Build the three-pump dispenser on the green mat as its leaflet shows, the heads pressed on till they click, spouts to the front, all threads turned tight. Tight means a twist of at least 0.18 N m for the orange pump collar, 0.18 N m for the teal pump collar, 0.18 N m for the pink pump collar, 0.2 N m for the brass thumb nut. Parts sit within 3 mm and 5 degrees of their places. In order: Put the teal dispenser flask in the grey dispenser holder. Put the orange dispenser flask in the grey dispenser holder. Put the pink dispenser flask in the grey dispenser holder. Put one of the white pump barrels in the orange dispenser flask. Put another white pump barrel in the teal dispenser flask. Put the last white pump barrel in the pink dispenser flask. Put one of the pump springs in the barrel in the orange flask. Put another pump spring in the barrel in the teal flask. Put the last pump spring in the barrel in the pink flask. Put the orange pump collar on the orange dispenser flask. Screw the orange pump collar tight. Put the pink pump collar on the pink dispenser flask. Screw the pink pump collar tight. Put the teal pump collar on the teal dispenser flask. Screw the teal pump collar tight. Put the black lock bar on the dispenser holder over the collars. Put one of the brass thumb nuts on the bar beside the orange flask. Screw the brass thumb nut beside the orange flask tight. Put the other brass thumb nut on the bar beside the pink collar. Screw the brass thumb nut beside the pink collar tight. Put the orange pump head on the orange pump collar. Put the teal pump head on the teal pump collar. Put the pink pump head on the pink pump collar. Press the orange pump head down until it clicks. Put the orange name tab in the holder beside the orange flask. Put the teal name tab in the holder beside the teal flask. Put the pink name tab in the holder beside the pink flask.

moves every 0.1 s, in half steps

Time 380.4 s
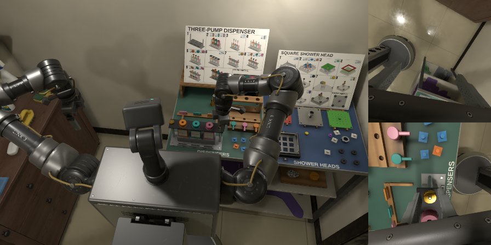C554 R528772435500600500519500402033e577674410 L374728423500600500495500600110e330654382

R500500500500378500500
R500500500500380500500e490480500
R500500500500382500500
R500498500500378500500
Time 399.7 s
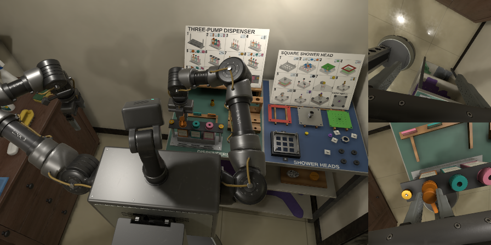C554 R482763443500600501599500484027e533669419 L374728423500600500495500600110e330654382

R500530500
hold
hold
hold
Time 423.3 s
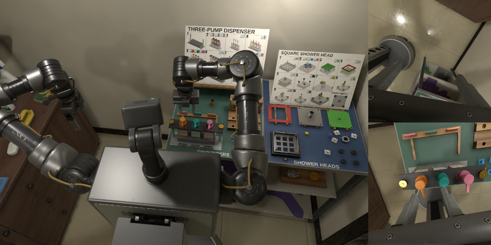C554 R487749442500600500600500496046e539660416 L374728423500600500495500600110e330654382

R468552506
R486542502502496501500
R497524500
hold
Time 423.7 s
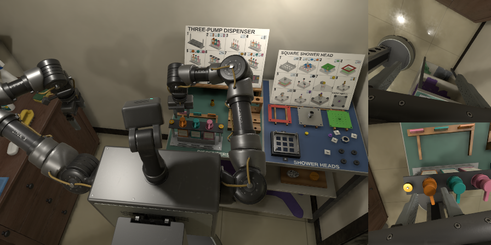C554 R482758443500600500600500499046e534666418 L374728424500600500495500600110e330654382

hold
hold
R500514500
R500528500
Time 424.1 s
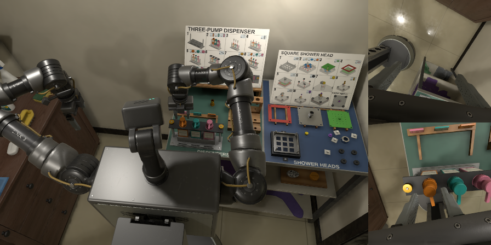C554 R482760442500600500600500499046e535667418 L374728423500600500495500600110e330654382

R500532500
R500528500
R501516498
R501504498
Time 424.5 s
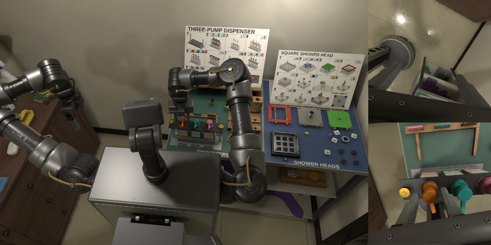C554 R482764442500600500600500499046e534671419 L374728424500600500495500600110e330654382

hold
R500500500500500500477
hold
hold
hold
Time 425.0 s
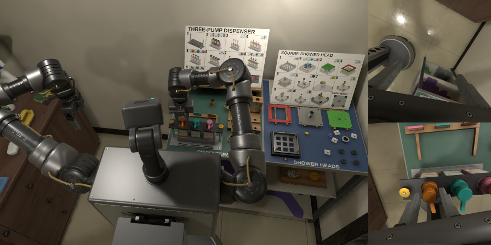C554 R482764442500600500600500499039e534671419 L374728424500600500495500600110e330654382

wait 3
R501498498500500500495
hold
R500500500
hold
hold
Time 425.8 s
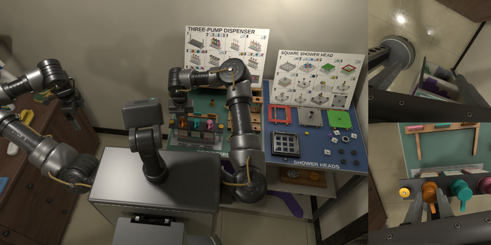C554 R482764442500600500600500499027e534671419 L374728424500600500495500600110e330654382

R500498500500504500500
R500498500500506500500
R500500500500508500500
R501500498500508500500
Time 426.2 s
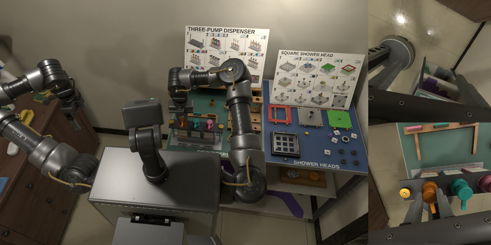C554 R482764442500600500600500496027e534671419 L374728424500600500495500600110e330654382

R503500500500508500500
R503500500500508500500
R500500500500506500500
R500500500500506500500
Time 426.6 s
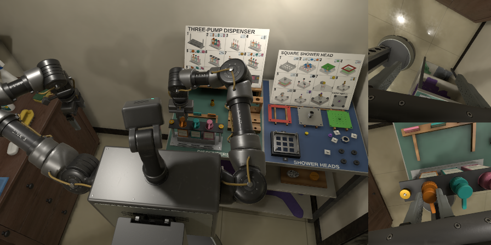C554 R482764442500600500600500491027e535672420 L374728424500600500495500600110e330654382

hold
hold
R500500500500502500500
R500500500500504500500
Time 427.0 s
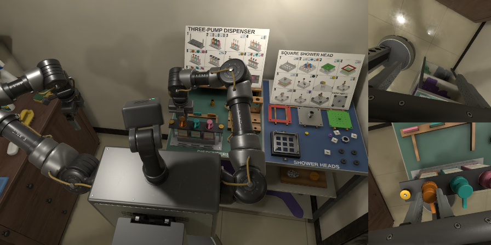C554 R482764442500600500599500489027e535672420 L374728423500600500495500600110e330654382

R500500500500506500500
R500500500500508500500
hold
hold
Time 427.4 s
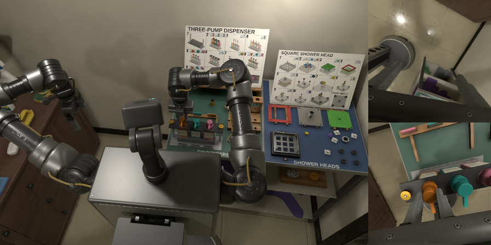C554 R482764442500600500599500485027e535672420 L374728423500600500495500600110e330654382

R500500500500502500513
hold
R501498498500500500500
hold
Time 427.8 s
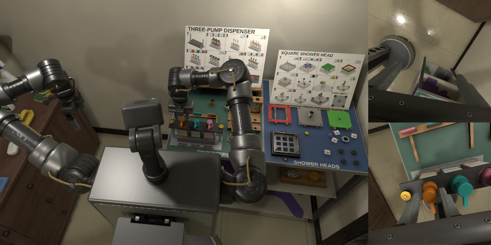C554 R482764442500600500599500484040e535672420 L374728424500600500495500600110e330654382

R500500500
hold
R500500500
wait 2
R501480498
R502462501
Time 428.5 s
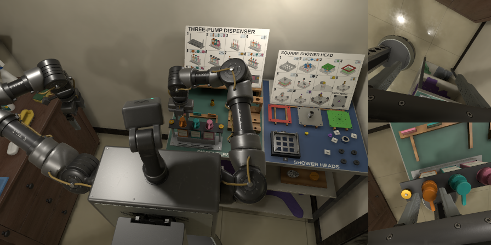C554 R482762442500600500599500484040e535671419 L374728424500600500495500600110e330654382

R506460505503500500500
R516472512504500498518
R536484529510500497500
R557494548517500498500
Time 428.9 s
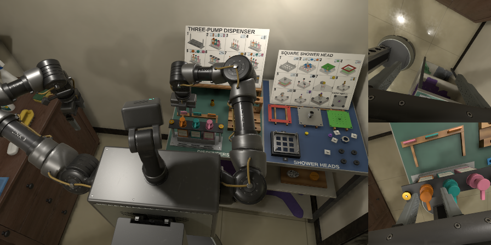C554 R487756447501600506599500484051e537667418 L374728423500600500495500600110e330654382

R573502562521500498500
R583508570522500497500e552496494
R584518571524500495500
R580528567525500496500
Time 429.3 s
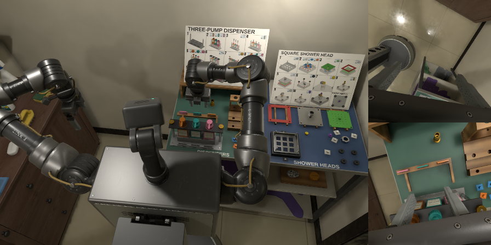C554 R505759462504597522599500485058e548667417 L374728423500600500495500600110e330654382

R575544564525500496500
R568558559525500496500
R556576549525500496500
R540588537525500496500
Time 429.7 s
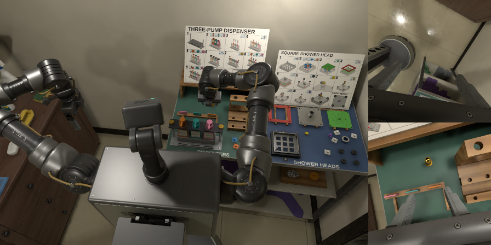C554 R518773473506592539599500485058e558676418 L374728424500600500495500600110e330654382

R523594522522500497500e507570510
R509592512517500498500
R500572503510500500500e502566507
R498550499e508556503
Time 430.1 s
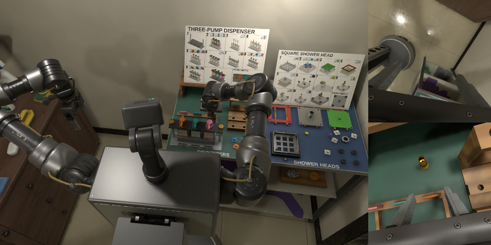C554 R520790476508587548599500484058e559691419 L374728424500600500495500600110e330654382

R500524500e508532499
R500508500
hold
hold
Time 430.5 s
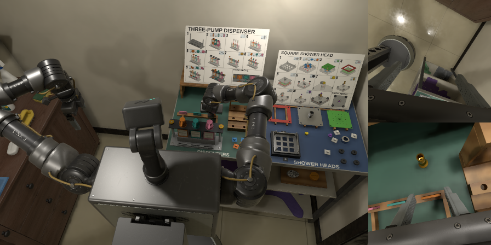C554 R520792476507587548599500484058e560695419 L374728423500600500495500600110e330654382

hold
hold
R500512500
R498524499
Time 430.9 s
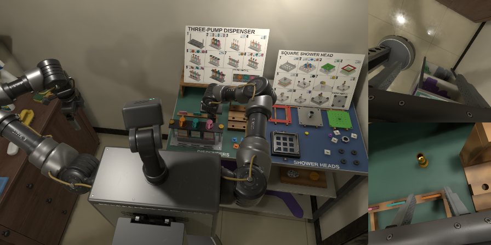C554 R520794476507587548599500484058e560695419 L374728423500600500495500600110e330654382

R498528499
R498524499
R500514500
hold
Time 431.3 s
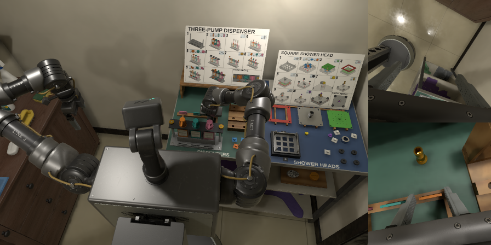C554 R520798476507587548599500484058e559699419 L374728424500600500495500600110e330654382

hold
R500500500500500500480
R500500500
hold
hold
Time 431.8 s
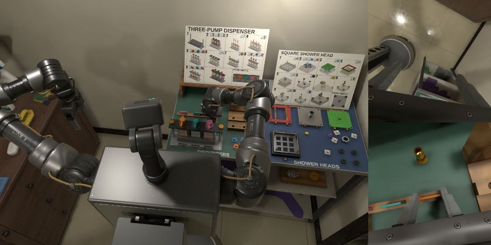C554 R520798476507587548599500484043e559699419 L374728424500600500495500600110e330654382

hold
hold
R500500500500500500494
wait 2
R501478498
R501452498
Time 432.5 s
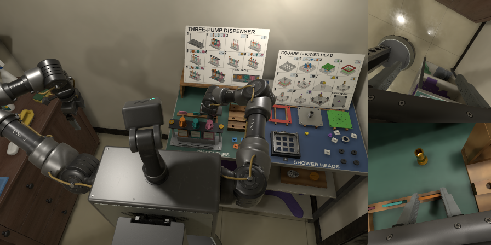C554 R520795476507587548599500484043e559698419 L374728424500600500495500600110e330654382

R500424500
R498410496e502430497
R490398487
R479400474
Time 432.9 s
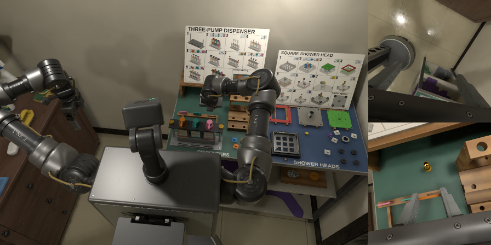C554 R519775474507587549599501484043e561684418 L374728424500600500495500600110e330654382

R469406462
R459416452
R450424443
R445430436
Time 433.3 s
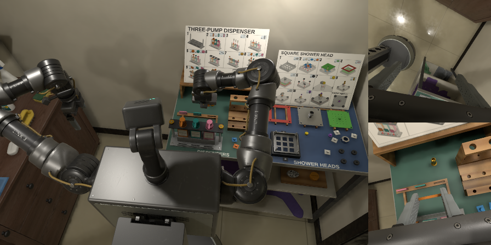C554 R509757463507587549599501484043e557670416 L374728424500600500495500600110e330654382

R440438433e442426487
R438446429e429418482
R436458422e422430481
R433472420e412436477
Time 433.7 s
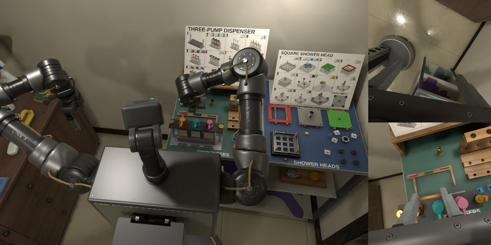C554 R496747447507587549599500484043e544655413 L374728423500600500495500600110e330654382

R433492420e406454479
R436512425e407484488
R445542434
R457566448
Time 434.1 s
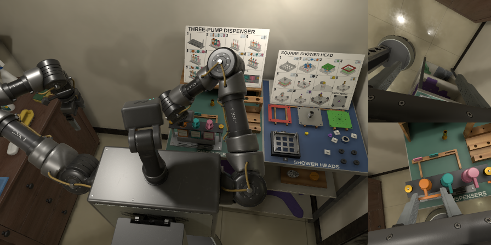C554 R484750434508587549599500484043e524650410 L374728423500600500495500600110e330654382

R469588464
R483600480
R493606492
R498606499
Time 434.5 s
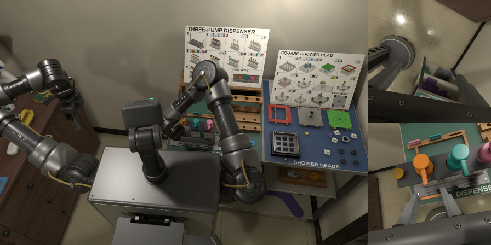C554 R480773428508587548599500484043e512667415 L374728424500600500495500600110e330654382

R500600503
R502592504
R502570507
R501546508e508556509
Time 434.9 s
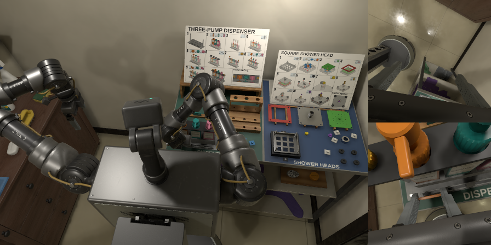C554 R480791430508587548599500484043e510685419 L374728424500600500495500600110e330654382

R501522506e512536507
hold
hold
hold
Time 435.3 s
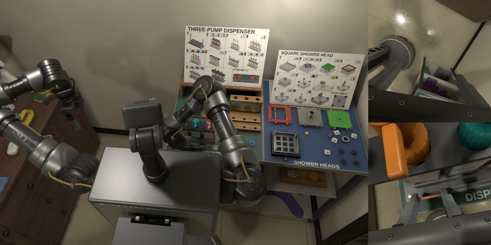C554 R480793430508587548599500484043e511690419 L374728423500600500495500600110e330654382

R504506505
R504514511
R503518510
R500514503e506524505
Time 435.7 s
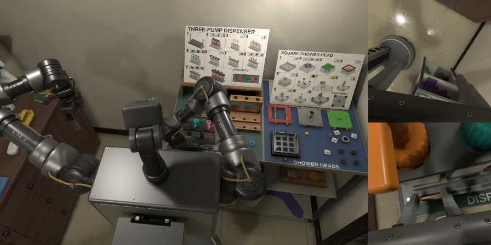C554 R480796432508587548599500484043e512692420 L374728424500600500495500600110e330654382

R500508500e510520503
hold
hold
hold
R501504498
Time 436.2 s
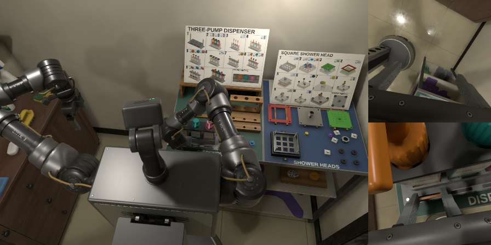C554 R480796432507587548599500484043e514694420 L374728424500600500495500600110e330654382

R501508498
hold
hold
hold
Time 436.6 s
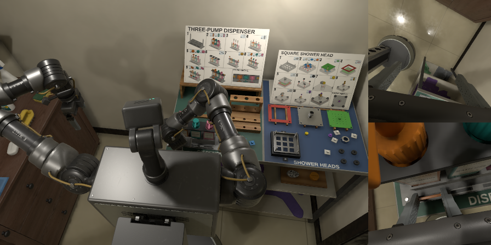C554 R480797432508587548599500484043e514695420 L374728424500600500495500600110e330654382

R500500500500498500511
hold
hold
hold
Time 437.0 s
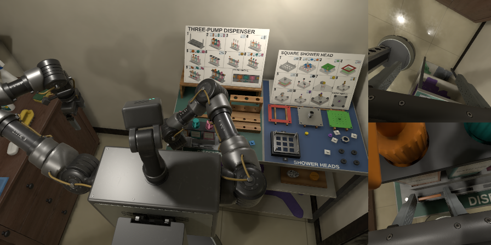C554 R480797432507587548599500485054e514695420 L374728424500600500495500600110e330654382

hold
hold
hold
hold
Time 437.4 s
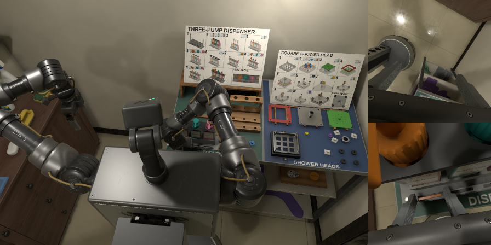C554 R480797432507587548599500485054e514695420 L374728423500600500495500600110e330654382

hold
R500478500
R500452500
R500428500
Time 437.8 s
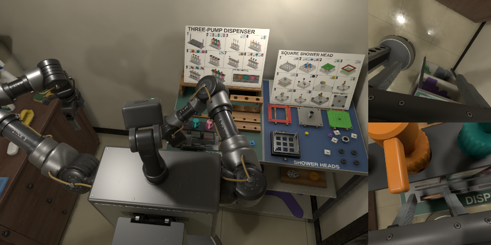C554 R480791432507587548599500485054e514691420 L374728424500600500495500600110e330654382

R500410500
R500398500e500396483
R503394502e500380473
R506398512
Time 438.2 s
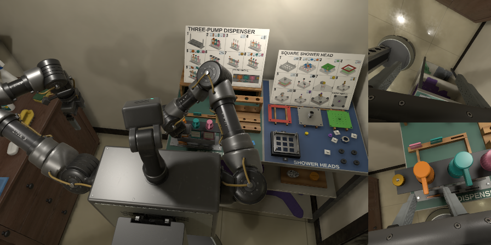C554 R481771432507587549599500485054e516670417 L374728424500600500495500600110e330654382

R511406528500502500504
R523424552
R532450571
R538478586
